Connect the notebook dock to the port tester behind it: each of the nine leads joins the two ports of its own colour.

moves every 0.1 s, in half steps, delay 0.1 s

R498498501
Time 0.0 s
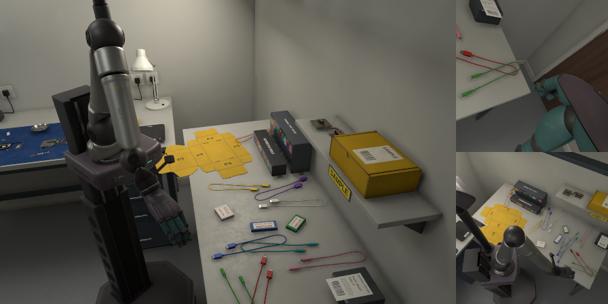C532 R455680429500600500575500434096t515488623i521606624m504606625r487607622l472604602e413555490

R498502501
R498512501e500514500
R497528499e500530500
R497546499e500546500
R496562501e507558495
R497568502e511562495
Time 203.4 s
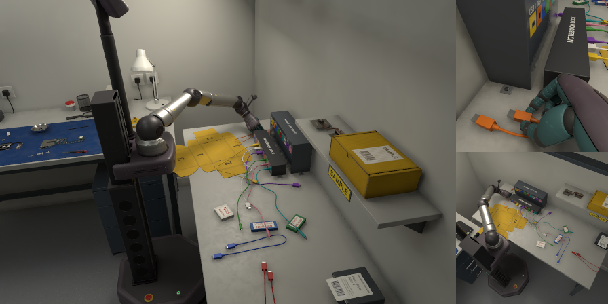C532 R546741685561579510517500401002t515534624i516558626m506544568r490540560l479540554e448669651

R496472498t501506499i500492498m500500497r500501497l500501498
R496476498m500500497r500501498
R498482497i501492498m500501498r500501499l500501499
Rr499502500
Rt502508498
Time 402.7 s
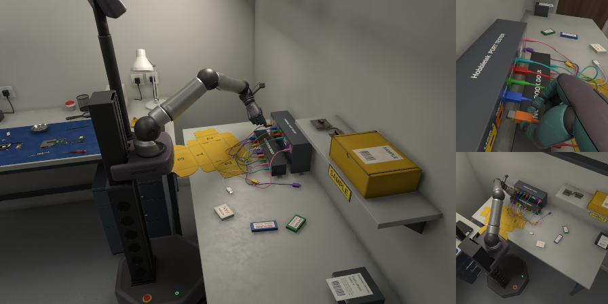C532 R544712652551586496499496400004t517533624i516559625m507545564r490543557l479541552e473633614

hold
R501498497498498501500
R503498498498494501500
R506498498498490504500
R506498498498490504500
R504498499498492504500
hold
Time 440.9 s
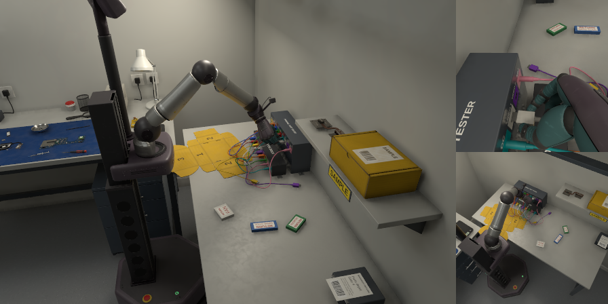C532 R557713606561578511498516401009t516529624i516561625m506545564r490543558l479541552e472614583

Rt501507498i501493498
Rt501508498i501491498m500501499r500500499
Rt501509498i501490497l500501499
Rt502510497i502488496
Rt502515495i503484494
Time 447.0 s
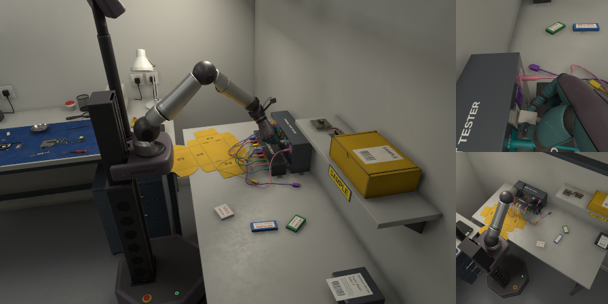C532 R559713607566575510495517402006t515531624i516560625m507545562r490543556l478542551e473616586

R508504494t510532485
hold
hold
hold
hold
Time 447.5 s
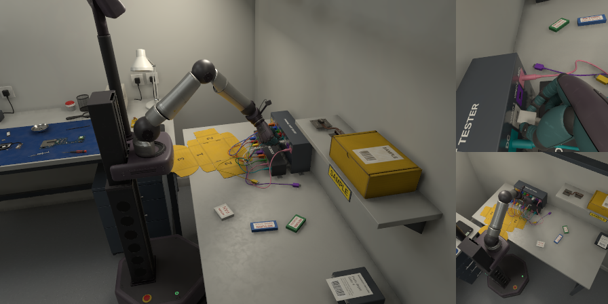C532 R559714607573568511497519402007t516530624i516559625m507545562r490543556l478542551e472615588

R511496495498500511500
R514494495496500522500t503534485i506468484
R517490496495500532500
R517490496495502535500
R515490497494500538500
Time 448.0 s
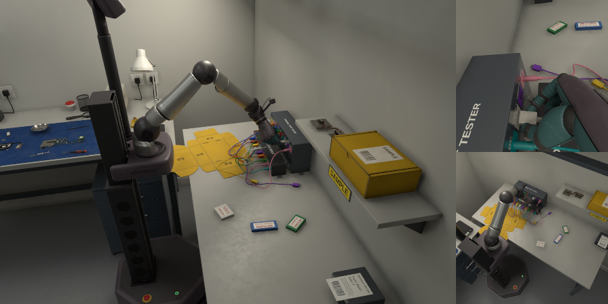C532 R560713606565576510495516401006t512532623i516560625m507545562r490543556l478542551e473616586

R513492498493500536500
R512496499496500527500
R509498499499500516500
hold
R506500498
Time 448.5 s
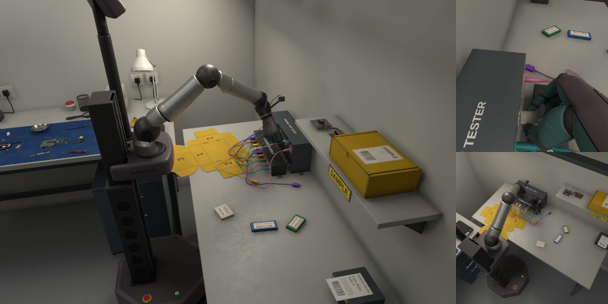C532 R560712606549587507492512401005t511532623i516561625m507545562r490543556l478542551e476619584

hold
hold
R506504498501500487500
R506506498504500473500
R504508499505500465500
R506508501507500464500
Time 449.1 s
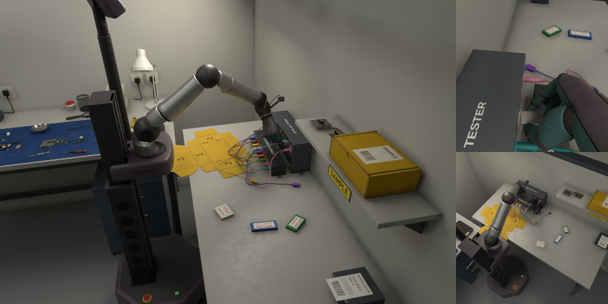C532 R561713606552585507493513401005t510533623i516561625m507545562r490543556l478542551e476619585

R506508501506500474500
hold
Rt510531487i506466482
R510504500
hold
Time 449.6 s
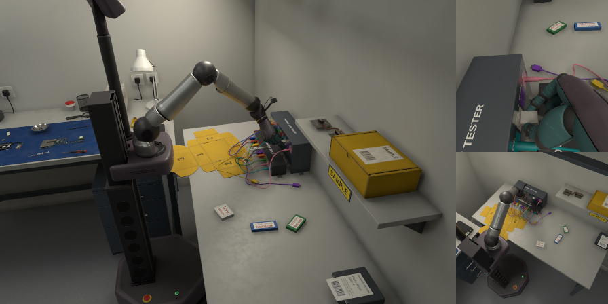C532 R560713607565575510495517402005t510533623i516561625m507545562r490543556l478542551e474616586

hold
R506502498
R501502497
R495502496
R492502496t507524491i504473488
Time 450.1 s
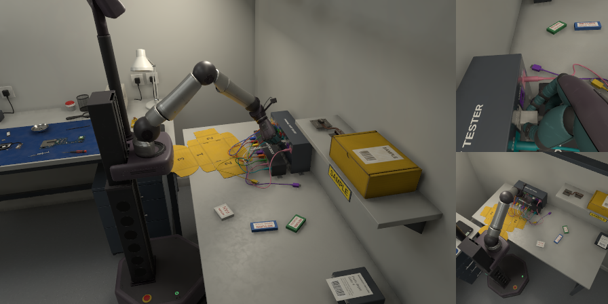C532 R560713607566575510495517402005t511533623i516561625m507545562r490543556l478542551e473616586

R492502496t502509498i501491497
Rt499499500i500501500
Rt499498500i499503500
Rt498497499i499504500
hold
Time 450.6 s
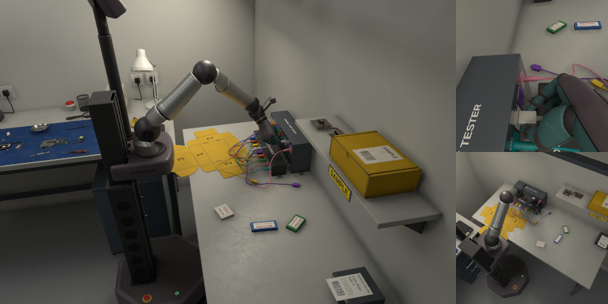C532 R560713606566575510495518402009t512530624i517563626m507545562r490543556l478542551e473615586

hold
Rt502499501i500501500m500499505r500500503l500500502
Rt503499501m500498507r500498506l501498505
R496488498t503500501i499501500m500498508r500499504l500499503
R493478497498498501500t502500501m500500503r500498505l501498505
